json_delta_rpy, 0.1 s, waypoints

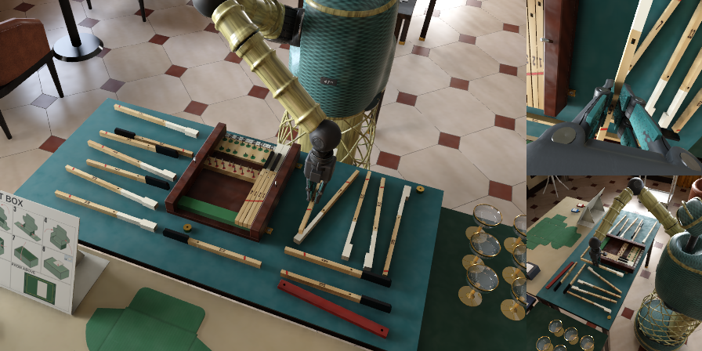R 663 59 938, 4 -1 -100, 7 100 -1, 11. Base. Camera 1642 158 2050, -66 -18 -73, -28 96 2

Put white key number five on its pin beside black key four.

{"arm": {"position": {"x": -9.9, "y": -30.2, "z": 0.4}, "rotation": {"roll": -0.5, "pitch": 2.1, "yaw": 0.4}, "grip": 0.00}}
